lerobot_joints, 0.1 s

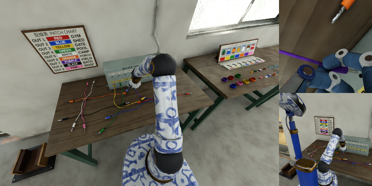R joints 13 38 15 99 -19 22 9, 638 -12 46, 39 2 -92, 92 7 39, 14, tips 0 28 100, 8 0 129, -8 0 130. Torso joints 483. Base. Camera 15 128 705, 63 -19 -75, -29 -96 0
{"j1.pos": 13.3, "j2.pos": 38.3, "j3.pos": 15.0, "j4.pos": 99.3, "j5.pos": -18.9, "j6.pos": 21.6, "j7.pos": 9.0, "grip.pos": 10, "thumb_x.pos": 0.0, "thumb_y.pos": 28.1, "thumb_z.pos": 100.3, "index_x.pos": 8.2, "index_y.pos": -0.3, "index_z.pos": 129.4, "middle_x.pos": -8.1, "middle_y.pos": 0.1, "middle_z.pos": 129.6, "t1.pos": 482.9, "forward.pos": 0.0, "left.pos": 0.0, "turn_left.pos": 0.0}

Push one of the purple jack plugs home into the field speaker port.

{"j1.pos": 13.0, "j2.pos": 38.8, "j3.pos": 15.0, "j4.pos": 98.0, "j5.pos": -18.7, "j6.pos": 23.3, "j7.pos": 9.2, "grip.pos": 0, "thumb_x.pos": 0.0, "thumb_y.pos": 28.0, "thumb_z.pos": 100.3, "index_x.pos": -5.4, "index_y.pos": -0.7, "index_z.pos": 120.1, "middle_x.pos": 5.6, "middle_y.pos": -1.4, "middle_z.pos": 120.3, "t1.pos": 482.9, "forward.pos": 0.1, "left.pos": 0.0, "turn_left.pos": 0.0}
